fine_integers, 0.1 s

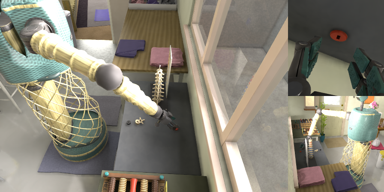R 822 -496 73, 64 2 -77, -3 100 0, 62. Base. Camera 462 -1223 1171, 13 68 -72, 98 -19 0
82162,-49586,7331,-376,24428,158,6213,0,0,0

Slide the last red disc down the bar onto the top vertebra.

82472,-49586,6956,-374,24428,161,6212,7,0,4
